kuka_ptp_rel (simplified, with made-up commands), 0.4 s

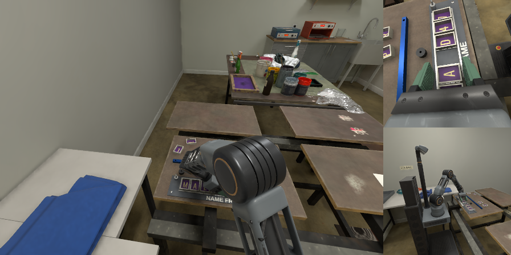R joints -34 33 109 -43 78 -32, 424 92 39, 1 -80 -60, -100 -1 0, 61. Torso joints 386. Base. Head 9 37. Camera 26 179 628, 78 12 -61, 15 -99 0

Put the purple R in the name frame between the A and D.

PTP_REL {A1 3.74, A2 -1.93, A3 -2.62, A4 -2.23, A5 1.29, A6 -5.25}
